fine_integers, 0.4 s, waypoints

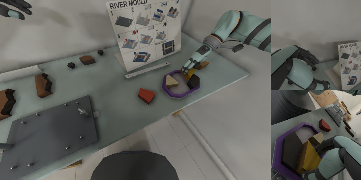R 540 -278 54, 1 1 -100, -44 90 0, 45, tips 13 11 105, 17 70 105, 4 67 105. L 471 244 301, 28 -77 -58, -94 -34 0, 45, tips 13 -10 104, 17 -68 105, 3 -69 105. Base. Camera 208 -2 367, 57 -2 -82, -2 -100 1
53993,-27794,5353,-7073,30465,71,4499,1280,1087,10468,1733,6968,10533,383,6725,10546,47105,24352,30115,19659,-13776,10234,4549,1288,-1017,10445,1735,-6797,10530,331,-6855,10530,0,0,0

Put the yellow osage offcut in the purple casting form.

53901,-28035,4256,-7062,30456,64,2979,1417,2597,10266,1711,5811,10433,335,6243,10418,47084,24353,30123,19660,-13772,10228,4531,1249,-992,10443,1730,-6820,10529,336,-6879,10529,3,-1,-6
